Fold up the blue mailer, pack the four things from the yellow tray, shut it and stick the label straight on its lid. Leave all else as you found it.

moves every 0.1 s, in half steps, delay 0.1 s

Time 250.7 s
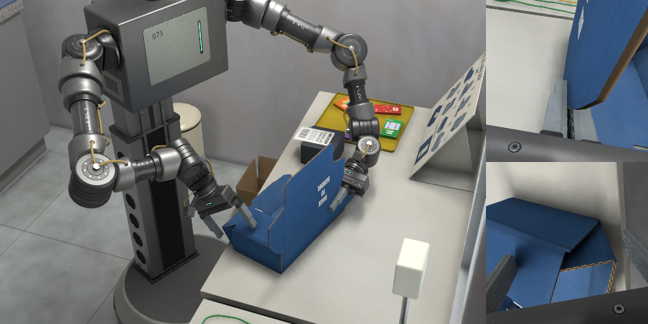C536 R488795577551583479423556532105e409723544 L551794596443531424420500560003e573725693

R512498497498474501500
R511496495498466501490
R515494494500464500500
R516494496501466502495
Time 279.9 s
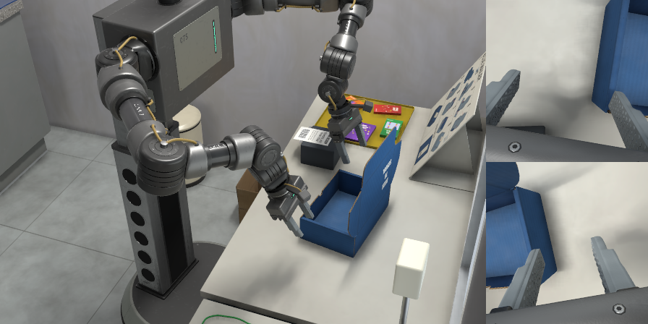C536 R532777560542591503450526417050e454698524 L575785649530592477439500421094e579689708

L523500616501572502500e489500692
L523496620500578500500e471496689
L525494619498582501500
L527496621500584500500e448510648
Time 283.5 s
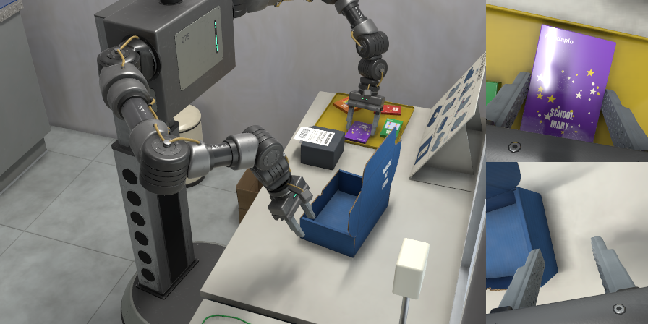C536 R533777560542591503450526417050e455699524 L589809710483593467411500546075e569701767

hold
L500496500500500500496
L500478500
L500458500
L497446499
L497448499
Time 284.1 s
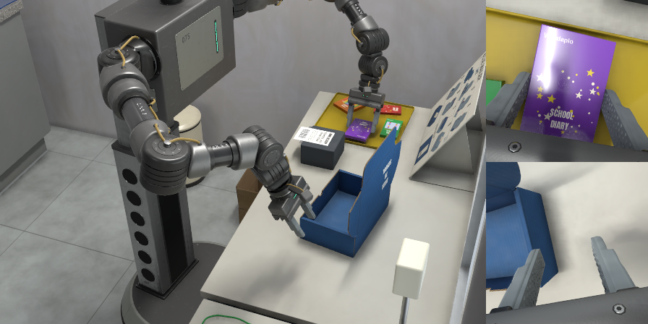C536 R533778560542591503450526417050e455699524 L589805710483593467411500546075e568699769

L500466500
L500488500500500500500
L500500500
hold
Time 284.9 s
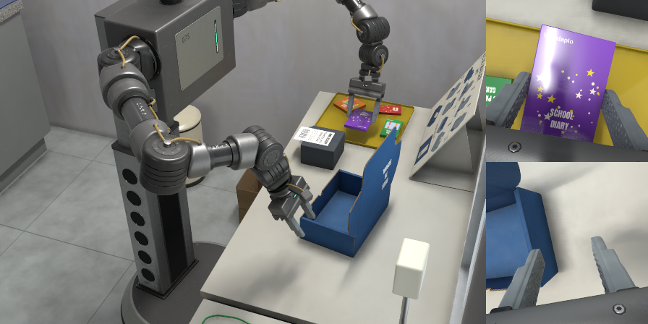C536 R533778560542591503450526417050e455699524 L589794710483593466411500545075e567694773

L483462421500448500500
R499500498 L476488393500430500500
L473498381500422500500
L475502379498420501500
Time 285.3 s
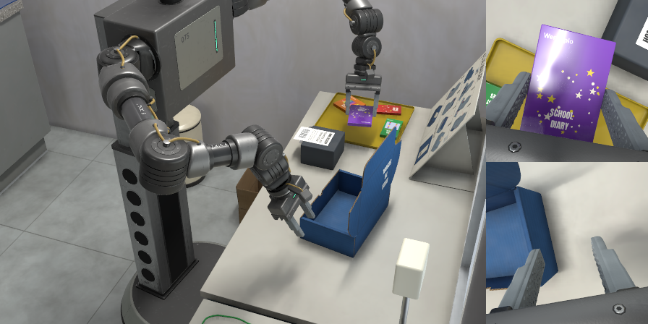C536 R532777561542591503450526417050e455699524 L586785696495593463401500514075e567691772

L475502379498418501500e548508385
L472502378500418500500
L473500379500418500500
L474500377500422500500
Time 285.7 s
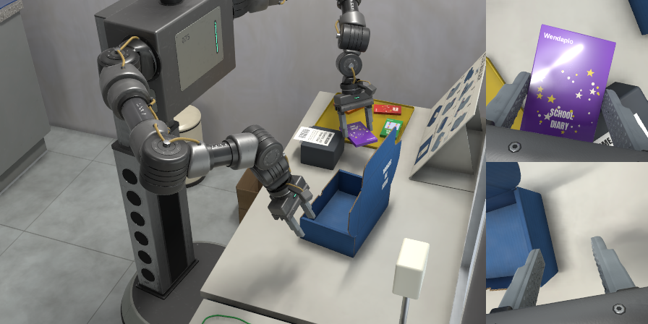C536 R533777561542591503450526417050e455699524 L580785671516593467410500457075e577693749

L475502379499430498500
L476502376499446498500
L476502376500462500500e475498331
L477500375500480500500
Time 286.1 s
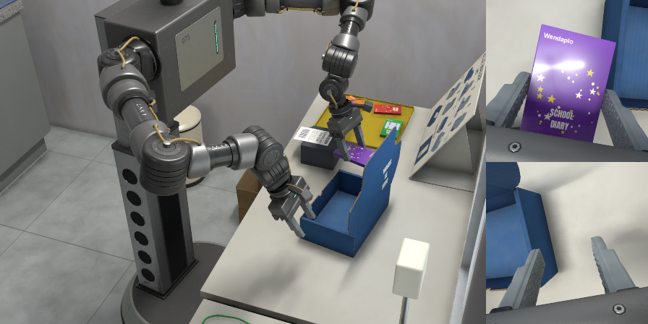C536 R533777560542591503450526417050e455699524 L574786645530593478440500420075e579694709

L477500375
L478504382
L482512391
L490540427
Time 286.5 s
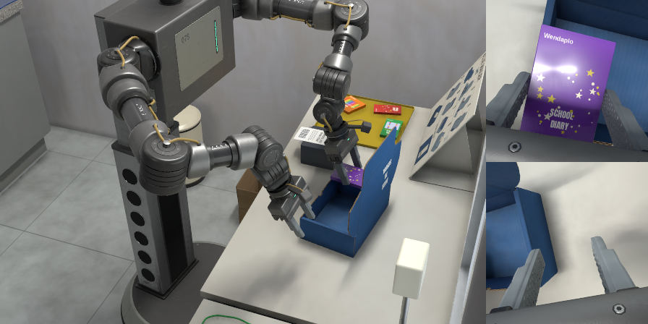C536 R533777560542591503450526417050e455699524 L570787619532593481448501415075e570695681

L495570465
L500588494
L502588504e487554494
L502566504
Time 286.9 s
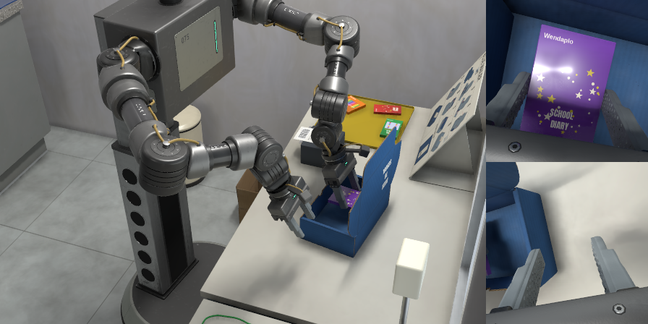C536 R532777560542591503450526417050e455699524 L568799608532593481448501415075e564705672

L501540502
hold
L500504500500500500514
hold
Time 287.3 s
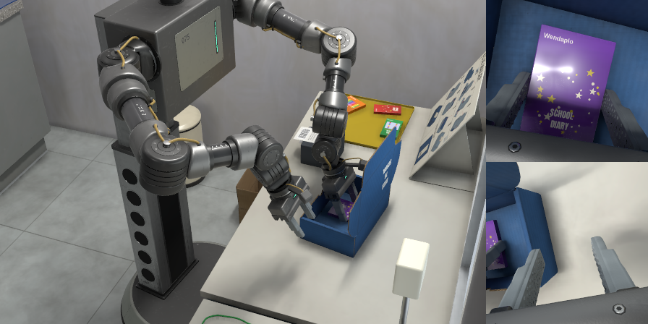C536 R533777560542591503450526417050e455699524 L568809609532593481448500415075e562711671

hold
hold
hold
hold
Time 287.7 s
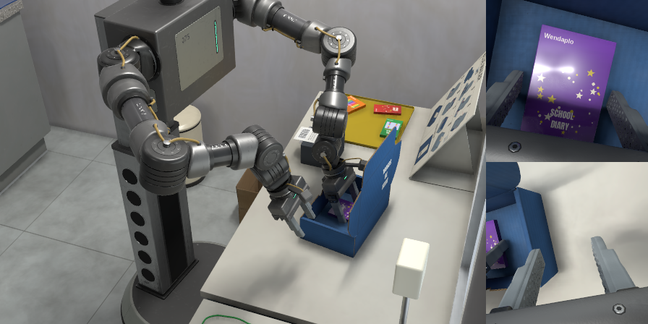C536 R533777560542591503450526417050e455699524 L568809609532593481448500415089e562711671

hold
hold
L499500503
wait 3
L500450500
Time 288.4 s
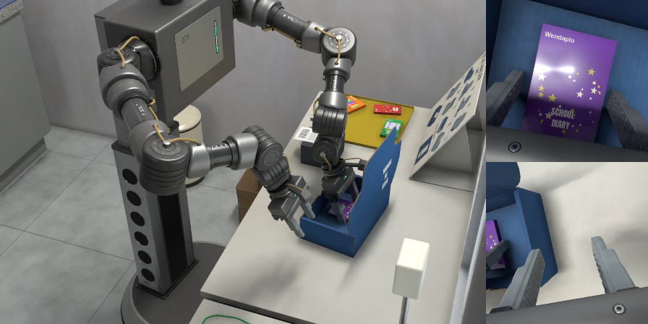C536 R533777560542591503450526417050e455699524 L568809609532593481448500415089e562711671

L499402503
L500384511
L498404531500500500505
L497438572
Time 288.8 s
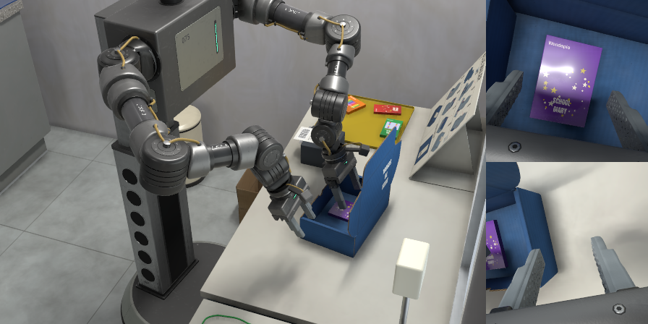C536 R533777560542591503450526417050e455699524 L568794610532593480448500415089e566701674

L494474613500500500510
L493496637e542484597
L493500643501500502503
L495498642501502502500
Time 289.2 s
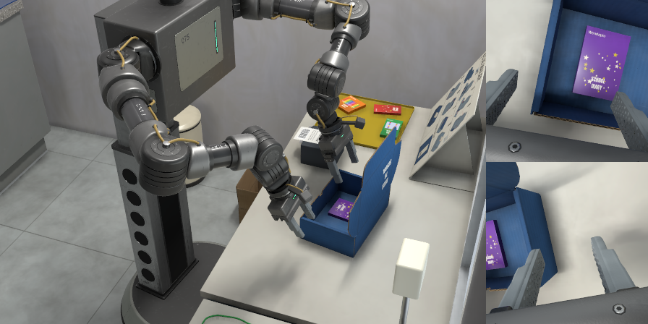C536 R533777560542591503450526417050e455699524 L567786630532592480448500415099e574694689

L501498640502504499500
L509500639502508499500
L518500640501512502500
L523500637501514502500e492504689
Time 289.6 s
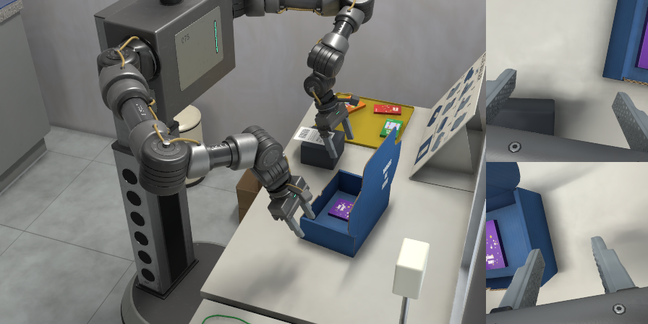C536 R532777560542591503450526417050e455699524 L567785659532592479445500417102e580694716

L524498639500516500500e469500700
L523498635500516500500
L523498635500516500500
L527498636500516500500
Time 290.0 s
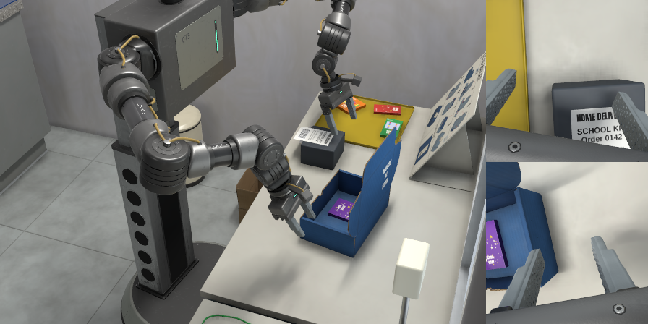C536 R533777560542591503450526417050e455699524 L572785688529593476436500423102e574695757

L525498637500516500500
L526496634500516500500
L524498635500516500500
L524498635502516499500
